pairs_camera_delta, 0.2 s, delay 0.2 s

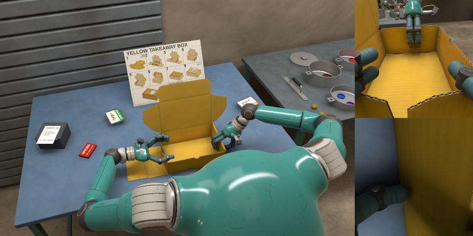R 186 141 1330, -50 72 49, -84 -24 -49, 11, tips 0 -14 128, 12 14 131, -12 14 130. L -39 128 1243, 97 -14 19, 23 73 -64, 79, tips 0 48 145, 12 -47 147, -12 -48 147. Base. Camera 1029, -3 -73 -68

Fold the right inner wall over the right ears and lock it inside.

R: position x=+1 y=+11 z=+11 rotation rx=+0.1 ry=+0.5 rz=-0.5 grip=-11 thumb thumb_x=+0 thumb_y=+4 thumb_z=+0 index index_x=+0 index_y=-4 index_z=-2 middle middle_x=+0 middle_y=-3 middle_z=-2 | L: position x=+0 y=+6 z=+4 rotation rx=+0.2 ry=+0.1 rz=+0.0 grip=+1 thumb thumb_x=+0 thumb_y=+1 thumb_z=+0 middle middle_x=+0 middle_y=+1 middle_z=+0 | base forward=+0 left=+0 turn_left=+0.0
